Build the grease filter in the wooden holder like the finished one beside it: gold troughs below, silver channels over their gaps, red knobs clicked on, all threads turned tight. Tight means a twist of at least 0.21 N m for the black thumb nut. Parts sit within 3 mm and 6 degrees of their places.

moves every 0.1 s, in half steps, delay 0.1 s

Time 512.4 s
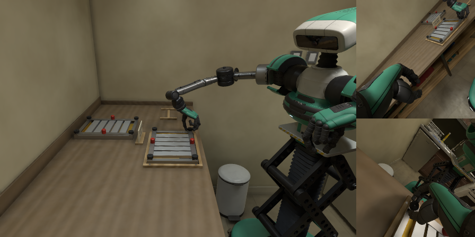C522 R519632538500600500599500511024t515527624i524566625m507567625r490540566l479539559e566564564 L593571381500600500597500477016t515469625i523438626m507438626r490460566l479461559e698537362

R500500500500554500500t500505500i500497500m499500500
R500500500500554500500t501507498i499497499m499497498
R500500500500530500500t502517494i499493497m499492496r500501498l500500498
Rt504526489i498488495m500486494r500500497l501500497
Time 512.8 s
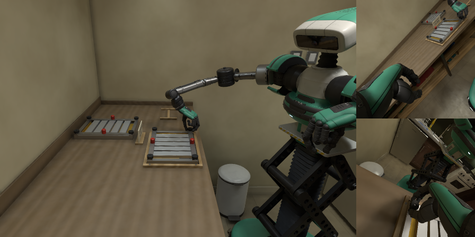C522 R519632538500600501598500481021t514529625i524564626m506566625r490540566l479539559e568565567 L594571381500600500597500477016t515469625i523439626m507438626r490460566l479461559e698537362

Rt504527489i498487495
Ri498487496m500486495r500500497l501501497
Rt503526490r500500497
R500498500500506500500l500500498
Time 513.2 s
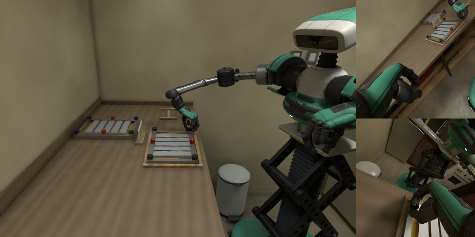C522 R519632538500600501598500480018t515531624i524563625m507565625r490540562l479540556e568565567 L593571381500600500597500477016t515469625i523439626m507438626r490460566l479461559e698537362

R501498504500536500500m499486494r500500497l500500498e511492518
R501498509500558500500
R501498509500546500500r500501497l500501498
R500498506
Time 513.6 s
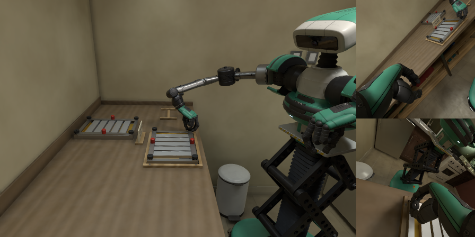C522 R519632539501600501589500454018t511531624i524562625m507567625r490540559l479540553e571564571 L594571381500600500597500477016t515469625i523439626m507438626r490460566l479461559e698537362

Rt509526490m499483493l500501498
Rr500501498
R499498504499508502500
R500498506501538503500
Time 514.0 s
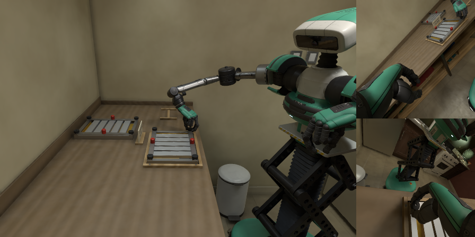C522 R519632539501600500587500451018t512531624i524562625m508567626r490541556l478541551e571565572 L593571381500600500597500477016t515469625i523439626m507438626r490460566l479461559e698537362

R501498509501560503500t509526490r499502499l500501499
R501498509499546502500t510526490m497481492
R498498506499520502500
Rt509524491i498491497m497479491
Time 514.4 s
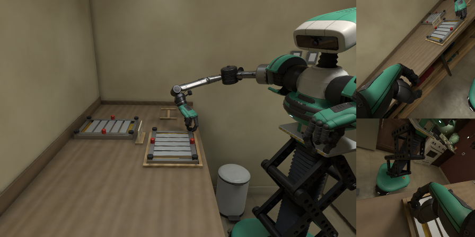C522 R520632540500600500571500429015t514533623i523559624m508569626r490543556l478542551e576564577 L594571381500600500597500477016t515469625i523439626m507438626r490460566l479461559e698537362

Rt505521491i499495498m497477490
Rt500513495m498483493
R494498500501500503500t498502499i500498499m499495498
R492498499499496502500t497495501i500502500m501501500
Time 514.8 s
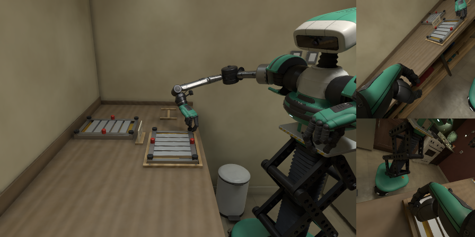C522 R521632540500600501571500429007t521540621i523556623m507569626r490543555l478542550e576564578 L594571381500600500597500477016t515469625i523439626m507438626r490460566l479461559e698537362

R491498497t497494501i500503501m501502500
R491498495499484502500t498494501i500503501m501502500
R494500492501444503500t498496501i500503501m501502500
R495502490501404503500t498491501i500508500m500505499r500499502l500499501e456498443
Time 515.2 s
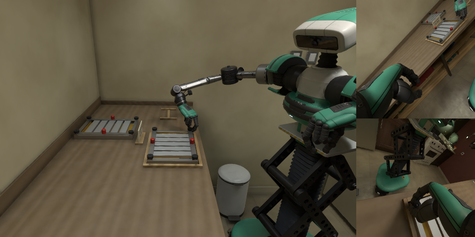C522 R520632540500600500577500436016t519534623i524560624m508572627r490543555l478542550e573565574 L594571381500600500597500477016t515469625i523439626m507438626r490460566l479461559e698537362

R496502492502382501500t497490501i500511501m499504499r500498504l500499503e456494438
R498500495503388499500t496489501i500513501m499500499r500497505l501498506
R501498498503430499500t498494501i500508501m499497499r500499506l501499504
Ri500502501r500499504
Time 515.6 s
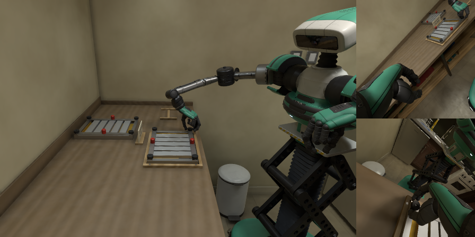C522 R519632538500600500600500505035t516523624i524572625m507575626r490541560l478540555e567564565 L593571381500600500597500478016t515469625i523438626m507438626r490460566l479461559e698537362

R501500503500494500500l501499503
Ri500498500m500499500r500500502
R500500500r500500502
Rr500500502l500500502
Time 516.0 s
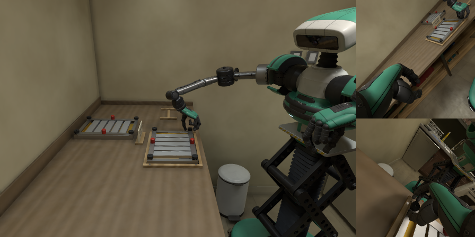C522 R519632539500600500599500511035t515522624i524572626m507572625r490540564l479539558e567564565 L594571381500600500597500477016t515469625i523439626m507438626r490460566l479461559e698537362

Rr500500502
R498498499
hold
hold
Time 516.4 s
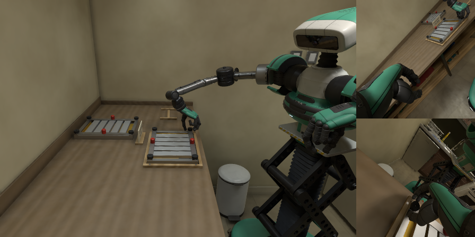C522 R519632539500600501599500511034t515522624i524571625m507572625r490540566l479539559e567564565 L594571381500600500597500477016t515469625i523439626m507438626r490460566l479461559e698537362

hold
R499500496500504500500t500503500i500497500m500497500
R501498492500506500500t500505500i500495500m500495500
R500498494500506500500
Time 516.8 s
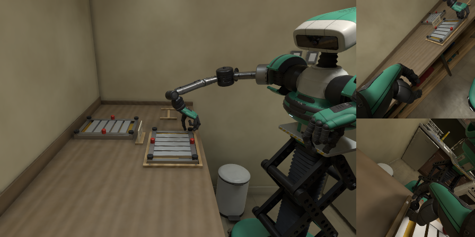C522 R519632538500600501600500508030t516524624i524569625m507569625r490540566l479539559e567564564 L593571381500600500597500477016t515469625i523439626m507438626r490460566l479461559e698537362

R501498498500510500500t499504500i500495500m500495500
R500500500500536500500t499504500i500495500m500495500
R500500500500558500500t500504500i501500500m499500500
R500498500498546499500t500504500i500501500m500501500
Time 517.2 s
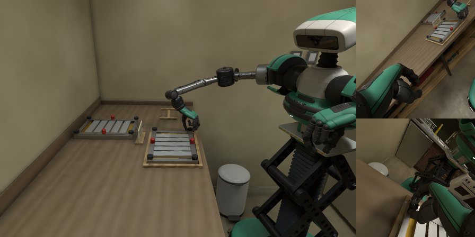C522 R519632538500600501599500486022t515528625i524565626m507566626r490540566l479539559e568565566 L594571381500600500597500477016t515469625i523439626m507438626r490460566l479461559e698537362

Rt501505499i499496499m500496499
Rt502515495i498489497m500490497r500500498l500500498
Rt503525490i498484495m499486494r500500497l501500497
R500500500500506500500t502519493i498488496m499490496
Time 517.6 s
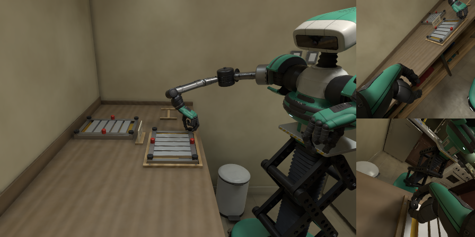C522 R519632538500600500597500478019t515530624i524565625m506564625r490540564l479539558e568565567 L593571381500600500597500477016t515469625i523439626m507438626r490460566l479461559e698537362

R499500504500534500500t502518494i498489497m499492497r500500497l501501497e507494515
R498498506500558500500m500492497r500500497
R498498506500546500500t503519494i498488497l500500498
R498498506500520500500t504521493i498486496m500489496r500500497l500500498
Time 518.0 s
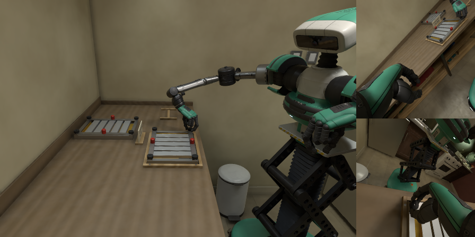C522 R519632538501600500587500452019t513531624i524565626m506565625r490540561l479540555e571565571 L594571381500600500597500477016t515469625i523439626m507438626r490460566l479461559e698537362

Rt505524491i497485495m500487495l500500498
Rt505525490i497484494m500486494r500501497l500501498
R499498504501506503500l500501498
R498498506501534503500r500501498
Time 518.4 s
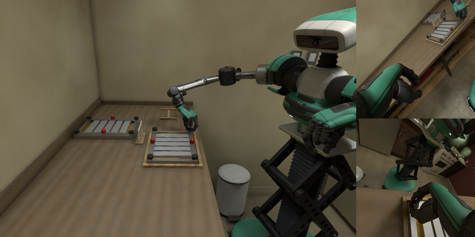C522 R519632538500600501585500447018t514532624i525564625m506565625r490541558l478541552e571565572 L593571381500600500597500477016t515469625i523439626m507438626r490460566l479461559e698537362

R497498508499558502500
R497498508500548500500t505524491r500501499l500501499
hold
hold
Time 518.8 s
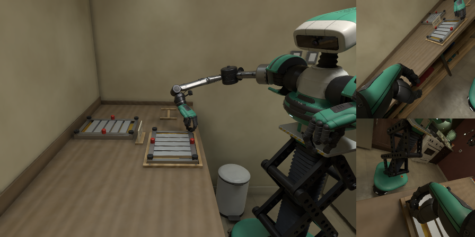C522 R519632538500600501568500427018t514532623i525565625m506565625r490542557l478542551e575565577 L594571381500600500597500477016t515469625i523439626m507438626r490460566l479461559e698537362

Rr499501499
R497498508499506502500
R497498508499534502500
R497498508502560501500
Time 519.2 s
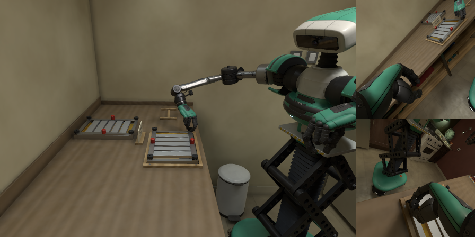C522 R519632538500600500556500417018t514532624i525565626m507565625r489542556l478542551e577564579 L593571381500600500597500477016t515469625i523439626m507438626r490460566l479461559e698537362

R499498508502548501500
hold
R497498508499504502500
Rt506523491i496482494
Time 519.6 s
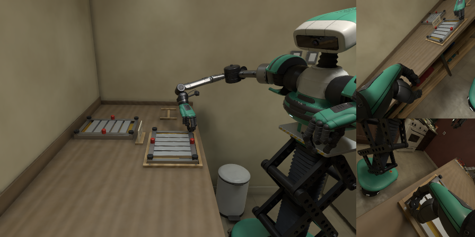C522 R519632538500600500543500410018t515532624i525565626m507565625r489542556l478542551e581564583 L594571381500600500597500477016t515469625i523438626m507438626r490460566l479461559e698537362

R497498508500506500500
R497498508502534501500
R500498506502558501500
R499496508499548502500
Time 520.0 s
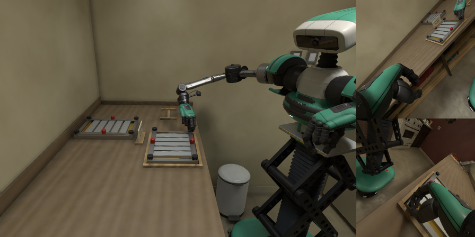C522 R519632539501600501524501403018t515532624i525565626m506565625r489542556l478542551e585563587 L593571381500600500597500477016t515469625i523439626m507438626r490460566l479461559e698537362

R497496508499522502500
hold
hold
R498498506502534501500
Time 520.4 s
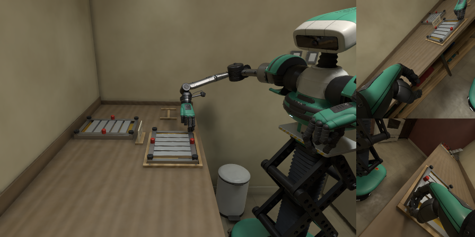C522 R519632538500600500515500401018t517532624i525565626m506565625r489542556l478542551e587562588 L593571381500600500597500477016t515469625i523439626m507438626r490460566l479461559e698537362

R499496508502562501500t502523491
R499496508499550502500
R500496506499522502500
hold
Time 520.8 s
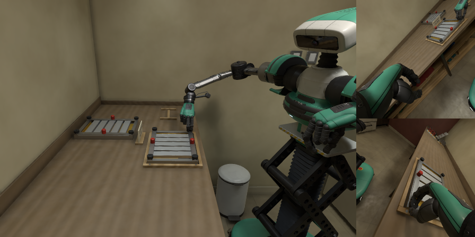C522 R519632539500600500485500401018t517532624i525565626m506564625r489542556l478542551e593560592 L594571381500600500597500477016t515469625i523439626m507438626r490460566l479461559e698537362

R498496506
R498496506502504501500
R500496506502532501500
R500496506502558501500
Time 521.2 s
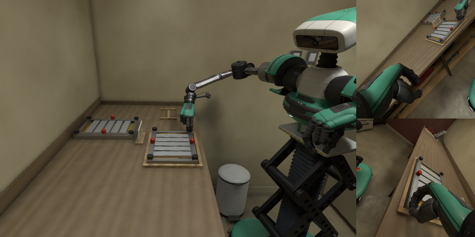C522 R519632539501600501471501404018t517532624i525566626m506564625r489542556l478542551e595559593 L593571381500600500597500477016t515469625i523439626m507438626r490460566l479461559e698537362

R500496506499548502500t501523491
R498496506499522502500
R498496506
hold
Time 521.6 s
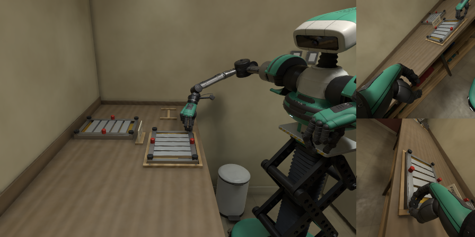C522 R519632539500600500456500410018t517532624i525565626m506564625r489542556l478542551e599557595 L593571381500600500597500477016t515469625i523439626m507438626r490460566l479461559e698537362

R498496506502506501500
R500496506502532501500
R500498506502558501500
R500496506501548503500t500523491
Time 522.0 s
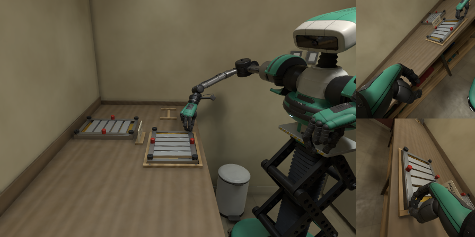C522 R520632539501600500439501421018t517532624i525565626m506564625r489542556l478542551e602556597 L593571381500600500597500477016t515469625i523438626m507438626r490460566l479461559e698537362

R498496506501522503500
hold
hold
R498496506502528501500
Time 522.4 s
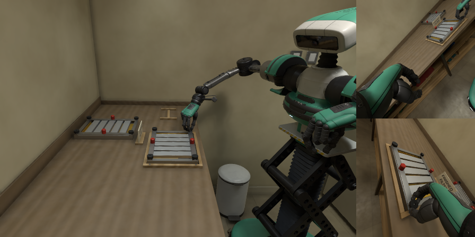C522 R520632539500600500431500427018t516532624i525565626m506564625r489542556l478542551e603555597 L593571381500600500597500477016t515469625i523439626m507438626r490460566l479461559e698537362

R500498506500556500500
R500496506500552500500
R498496506502526501500
R498496506502508501500
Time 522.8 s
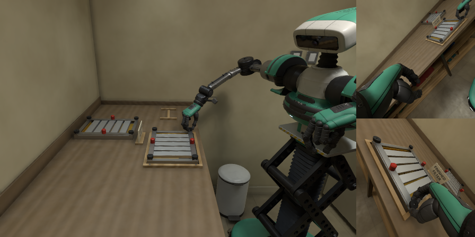C522 R520632539500600500413500450018t516532624i525565626m506564625r489542556l478542551e604554598 L593571381500600500597500477016t515469625i523439626m507438626r490460566l479461559e698537362

R498496506
hold
R498496506502518501500
R500498506502546501500
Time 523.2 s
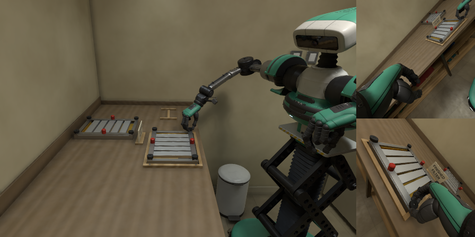C522 R520632538500600500411500454018t516531624i525565626m506564625r489542556l478542551e604554598 L593571381500600500597500477016t515469625i523439626m507438626r490460566l479461559e698537362

R498496506502556501500t500523491m500488494
R498496506502536501500
hold
hold
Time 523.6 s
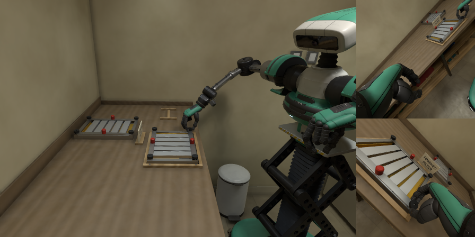C522 R520632538500600500402500478018t516531624i525564626m507564625r489542556l478542551e603555597 L593571381500600500597500477016t515469625i523439626m507438626r490460566l479461559e698537362

R500496506502534501500
R498496506502562501500
R498496506501552503500
hold
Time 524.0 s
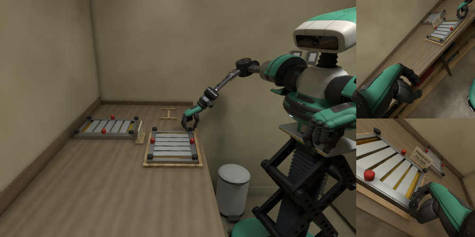C522 R520632538500600500400500506018t515530624i525564625m507563625r489542556l478542551e600557596 L593571381500600500597500477016t515469625i523438626m507438626r490460566l479461559e698537362

Rt500525491m499489496
hold
R499496508502506501500
R497496508502534501500
R498496506500560500500
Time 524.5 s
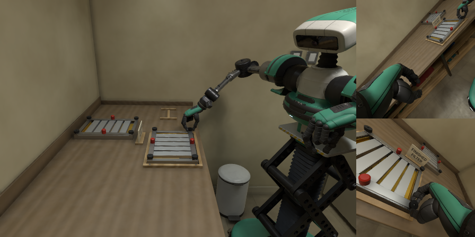C522 R520632538500600500401500517018t515530624i525564625m506563625r489542556l478542551e599558595 L593571381500600500597500477016t515469625i523439626m507438626r490460566l479461559e698537362

R498496506502548501500
R499496508502522501500
R499496508
Rt503526490i497485494
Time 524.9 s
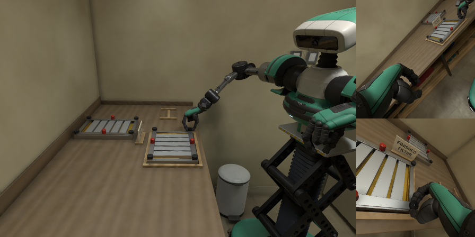C522 R520632538500600500407500537018t514530624i524563625m506563625r489542556l478542551e595560593 L593571381500600500597500477016t515469625i523438626m507438626r490460566l479461559e698537362

R499496508502506501500
R497498508503534499500
R498498506503558499500
R498496506502548501500
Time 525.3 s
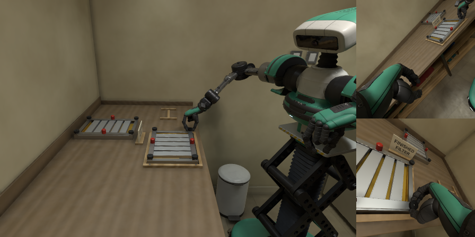C522 R520632538500600500414500550018t514530624i525563625m506563625r489542556l478542551e591563590 L594571381500600500597500477016t515469625i523439626m507438626r490460566l479461559e698537362

hold
R498496506502506501500
hold
hold
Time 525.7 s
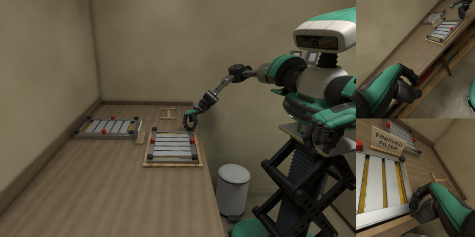C522 R519632538500600500422500563018t514530624i525562625m506563625r489542556l478542551e589564589 L593571381500600500597500477016t515469625i523439626m507438626r490460566l479461559e698537362

hold
hold
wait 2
R497496508500534500500t504527490e478504484
R497498508500562500500
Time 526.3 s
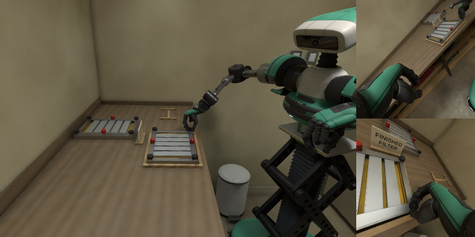C522 R519632538500600500423500564018t514530624i525562625m506563625r489542556l478542551e588565588 L593571381500600500597500477016t515469625i523439626m507438626r490460566l479461559e698537362

R498498506502550501500
R498496506502522501500
hold
hold
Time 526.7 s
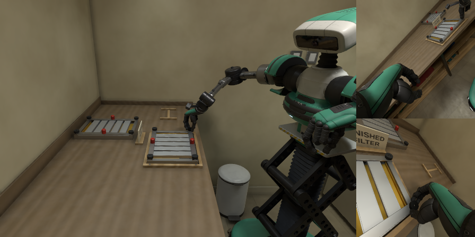C522 R519632538500600500444500583018t513529624i525562625m506563625r489542556l478542551e584567584 L593571381500600500597500477016t515469625i523439626m507438626r490460566l479461559e698537362

R497498508502534501500t506527490
R498498506502562501500
R498498506502552501500
hold
